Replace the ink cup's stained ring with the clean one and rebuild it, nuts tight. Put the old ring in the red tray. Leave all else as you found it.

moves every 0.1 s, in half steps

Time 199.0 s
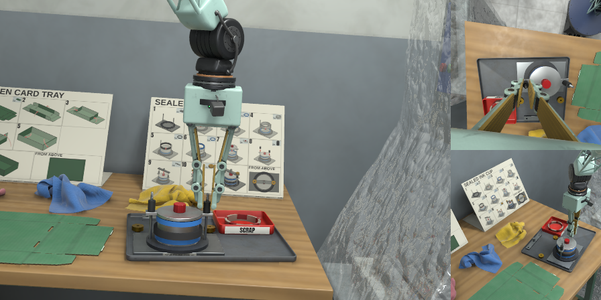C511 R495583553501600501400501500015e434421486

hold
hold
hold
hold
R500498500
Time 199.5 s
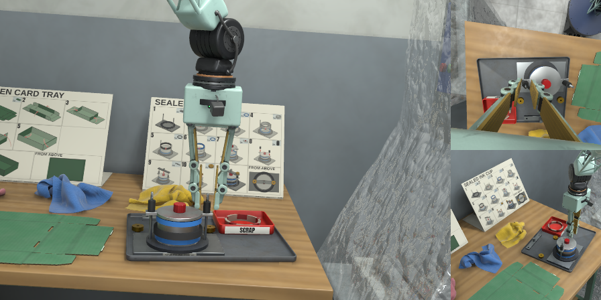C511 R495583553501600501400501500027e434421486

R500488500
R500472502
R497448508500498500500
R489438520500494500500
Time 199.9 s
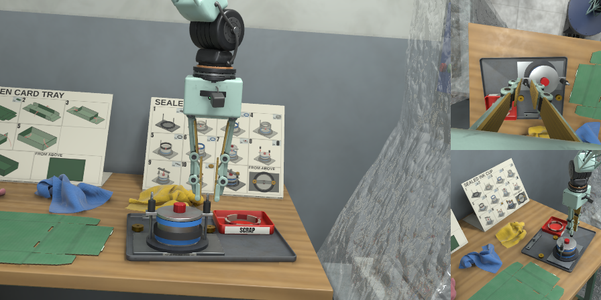C511 R495578553501600501400501500027e432418485

R474460547500492500500
R464494571498492500500
R461528581498492502500
R461544579500494502500
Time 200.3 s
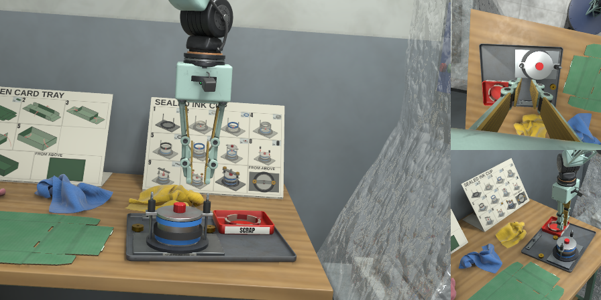C511 R488573567501600500400501493027e427420491

R461550577502494500500
R461550579502494498500
R461550579502494498500
R461550577502494500500
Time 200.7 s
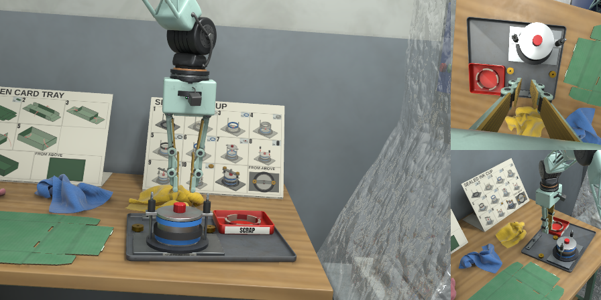C511 R481582581501600499401500489027e424432504

R464548571504494501500
R470542560504494499500
R482536538
R491528519504498501500
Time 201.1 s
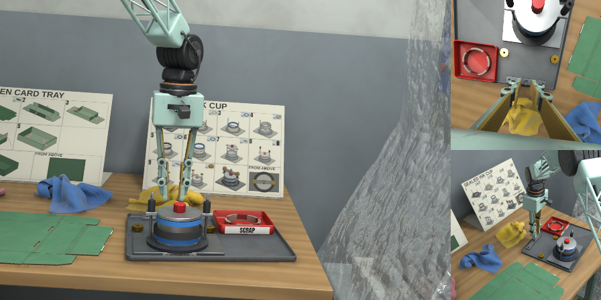C511 R473592596501600499401501485027e422442514

R499516506
R502506500
hold
hold
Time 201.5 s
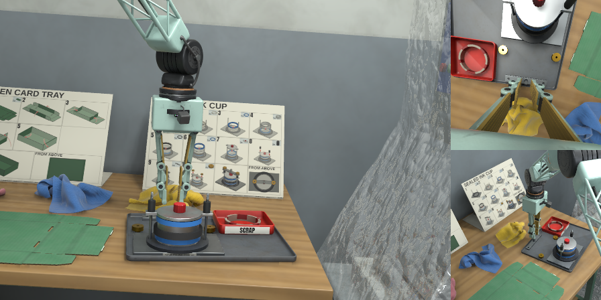C511 R473595597500600500401500484027e422443514

R500510500
R500520500
R500530500
R500532500
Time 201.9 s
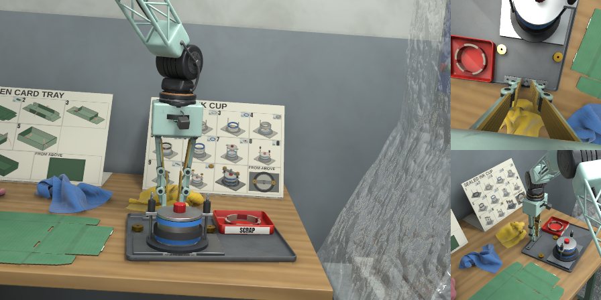C511 R473598597500600500401500485027e423445515

R500526500
R500518500
R500508500
hold
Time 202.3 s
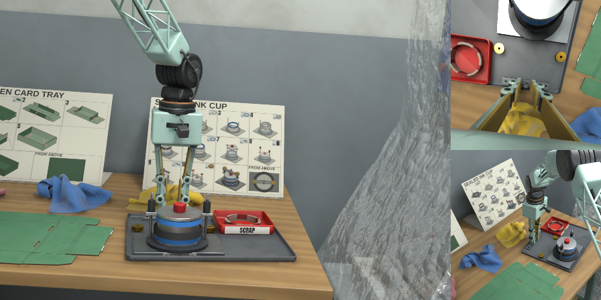C511 R473603597500600500401500485027e424447516

hold
R500498500500500500480
hold
hold
hold
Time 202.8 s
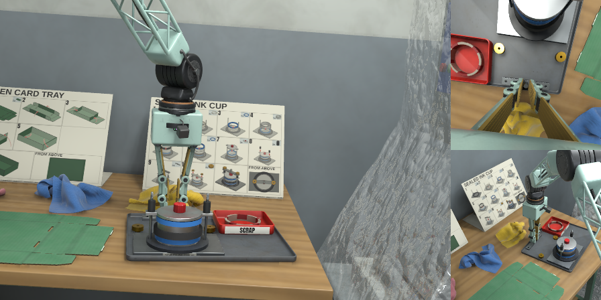C511 R473603597500600500401500485018e424447516

hold
hold
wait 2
R500486500
R501468496
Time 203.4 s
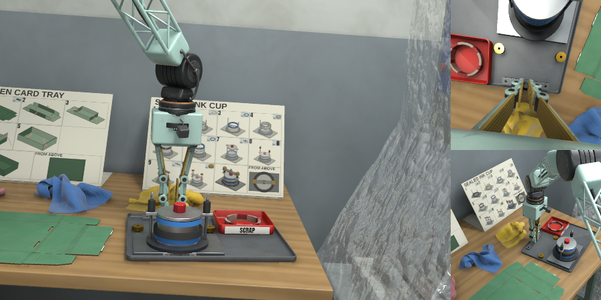C511 R473603597500600500401500485013e424447516

R503444478
R507430459
R509430433
R511440417
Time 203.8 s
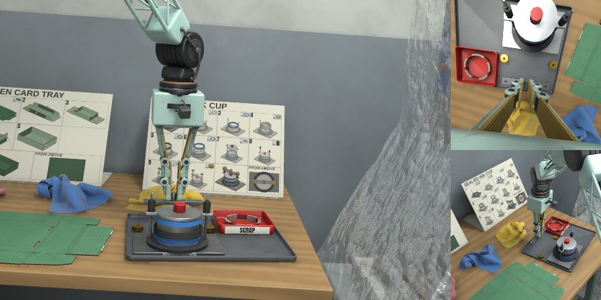C511 R475588588501600502401501484013e422434507

R515448407
R515446407
R513446407
R514448409
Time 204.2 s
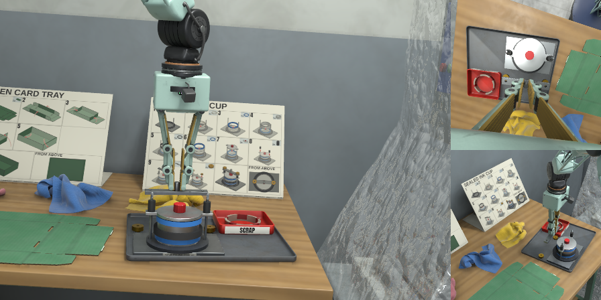C511 R478577568501600503401501485013e422418493

R514452413
R512458423
R509478445
R505498468
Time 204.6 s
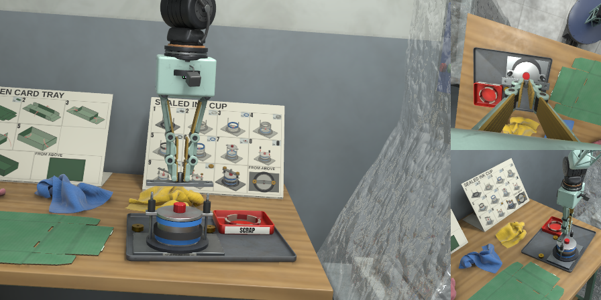C511 R480569553501600503401501485013e422408481

R502508486
hold
hold
hold
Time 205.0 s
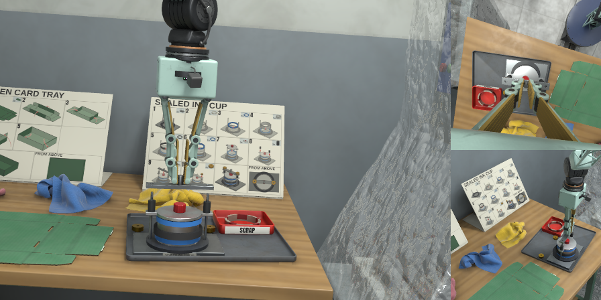C511 R480569550500600500401500484013e422408481

hold
R500504500
R502508500
R502510500
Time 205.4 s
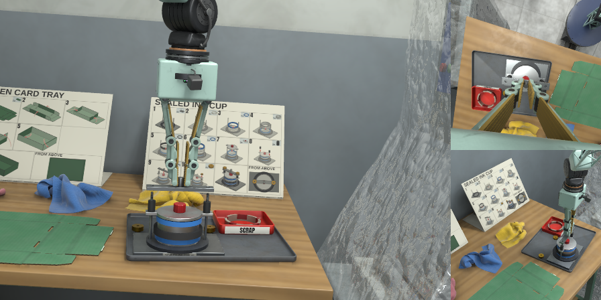C511 R481571550500600500401500484013e423409482

R500510498
R500510500
R500510500
R500508500
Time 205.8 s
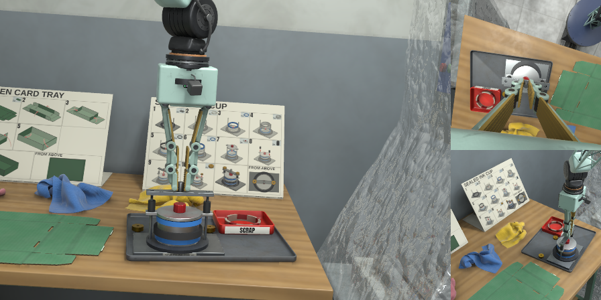C511 R481573550500600500401500485013e424410482

R500508500
R500510500
R500510500
R500510500
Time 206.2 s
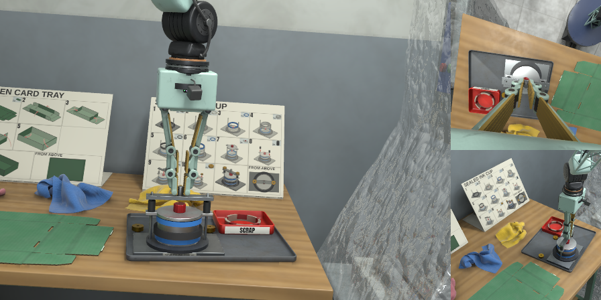C511 R481576550500600500401500485013e424411483

R500510500
R500508500
hold
hold
R500500500
hold
hold
hold
R500498500
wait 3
R500500500500500500512
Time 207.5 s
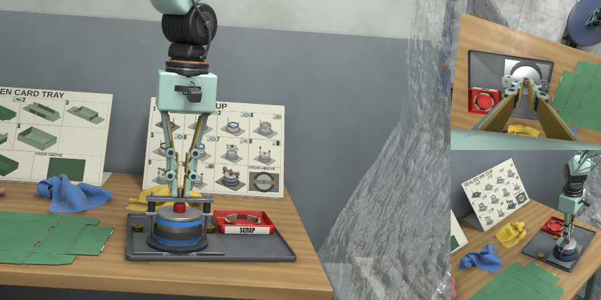C511 R481577550500600500401500485013e425412484

hold
R500500500
hold
R500500500
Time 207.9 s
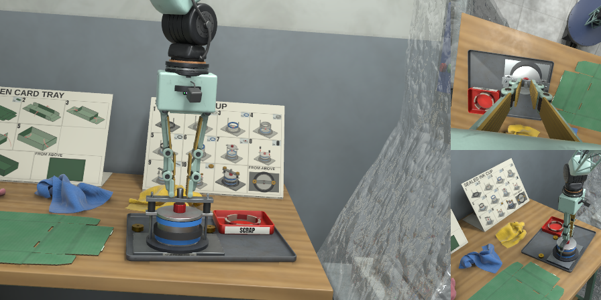C511 R481577550500600500401500485025e425412484

R500490500
R498476500500496500514
R491462507500474500500
R479456519500446498500
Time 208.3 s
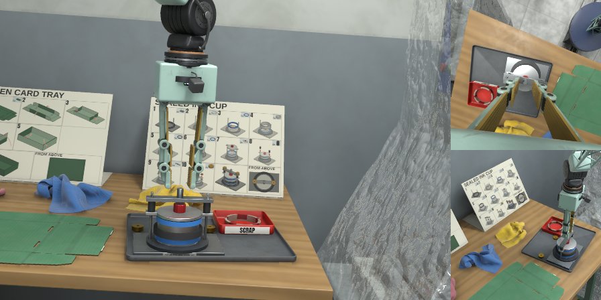C511 R479571551500600501404501471039e423410482

R458480536498432500500
R440514549498428500500
R434542560498426500500
R430548560500424500500
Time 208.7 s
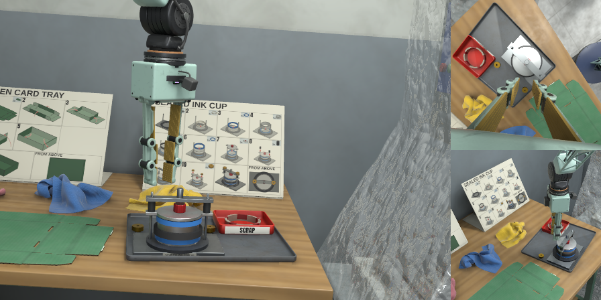C511 R468573561501600500429500429039e416411489

R439556553502424500500
R451568541502424500500
R467578529502426500500
R479580519502432502500
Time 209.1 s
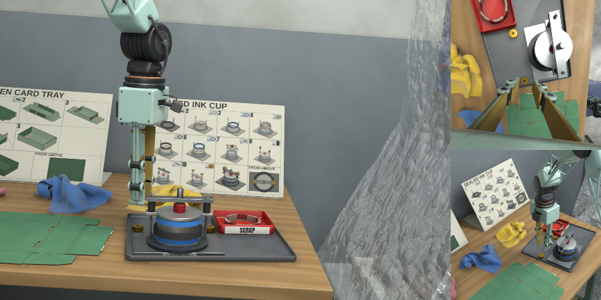C511 R457587570501600499480499402039e413419500

R490566511502448502500
R497546504504466501500
R500524500504482501500
R500508498
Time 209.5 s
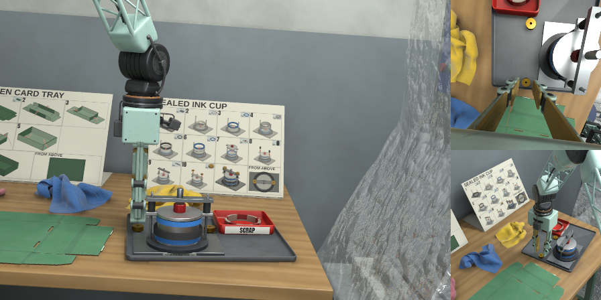C511 R456598572500600500510500401039e415425505

hold
hold
R502516500
R502530500
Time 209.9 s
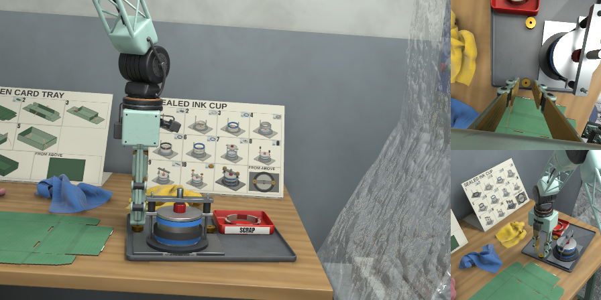C511 R456600571500600500510500400039e416426505

R500532500
R500524498
R500514500500500498500
hold
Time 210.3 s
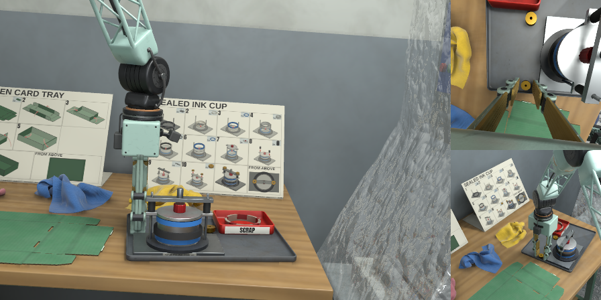C511 R456605571500600500510500400039e417429507

hold
R500498500500500500482
R500500500
hold
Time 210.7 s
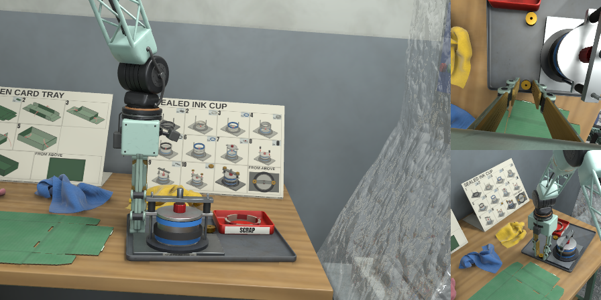C511 R456605571500600500510500400031e417429507

hold
hold
hold
R500500500500500500493
R500500500500500500504
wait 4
R500486500500496500500
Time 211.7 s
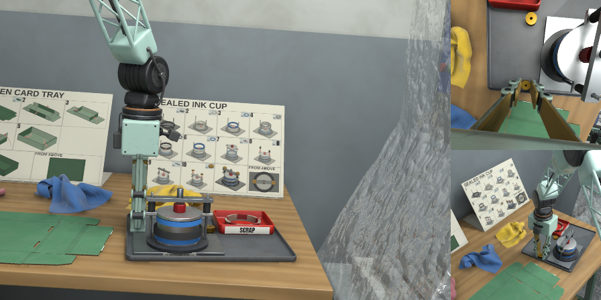C511 R456604571500600500510500401026e417429507

R500466500500492500500
R500436498500484500500
R500416498498476500500
R504402488498468502500
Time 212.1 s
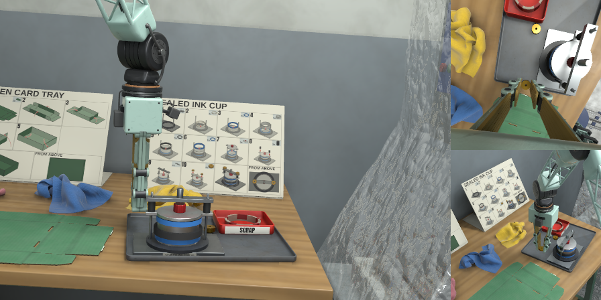C511 R456592571501600501522501402026e414421502

R510404475498464502500
R522418449498464502500
R530436428498464502500
R535456419498466502500
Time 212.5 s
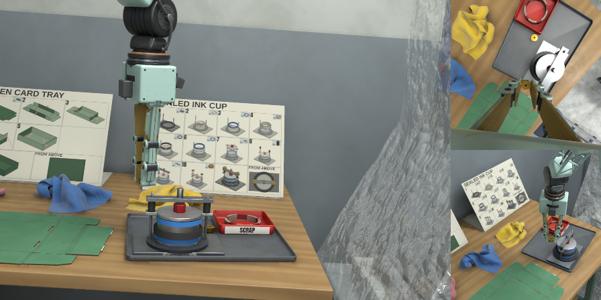C511 R461573559501600502551501414026e412408489

R533470422498472502500
R523490443496478499500
R513506468496484499500
R506510487496492499500
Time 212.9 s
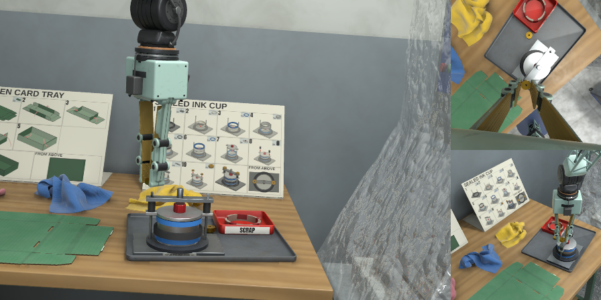C511 R466571548500600501563501423026e414403480

R503504496
hold
hold
R500508500
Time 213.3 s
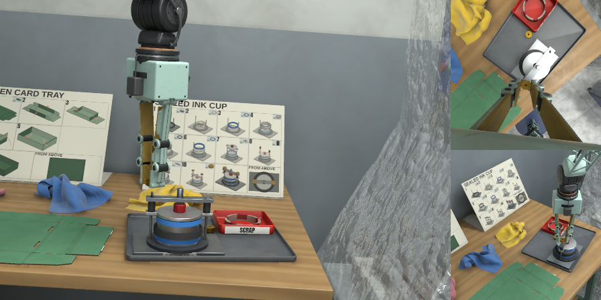C511 R466571548500600500564500423026e415404481

R500514500
R502516500
R500514500
R500514500
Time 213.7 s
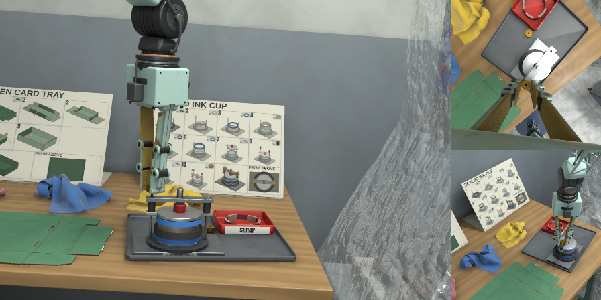C511 R466575548500600500563500423026e416405482

R500514500
R500508500
hold
hold
R500504500500534500500
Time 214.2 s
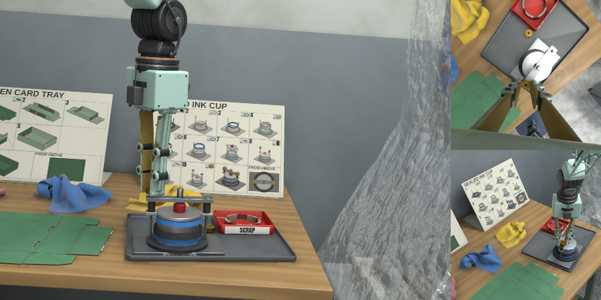C511 R466576548500600500563500423026e416406483

R500504500500568500500
R500504500500580500500
R500504500500580500500
R500504500500580500500
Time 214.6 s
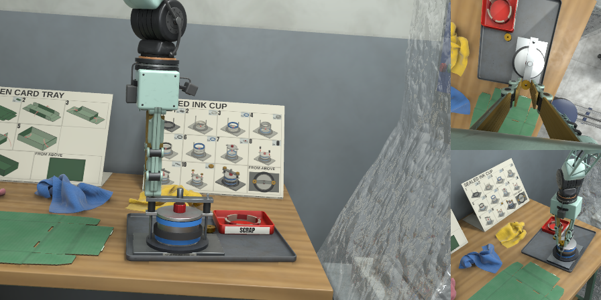C511 R466576548501600500513500401026e416406483

R500504500502580500500
R500504500502580500500
R500504500500580500500
R500504500500580502500
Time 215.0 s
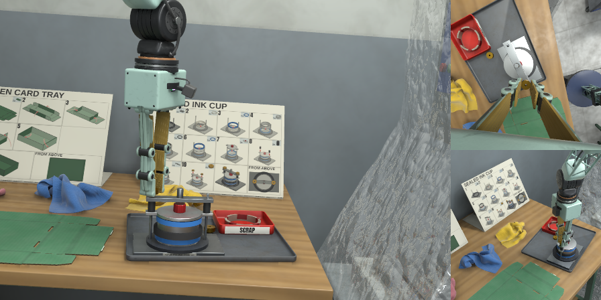C511 R466576548501600500453500412026e416406483

R500504500502580500500
R500504500502580500500
R500502500500582500500
R500502500500582502500
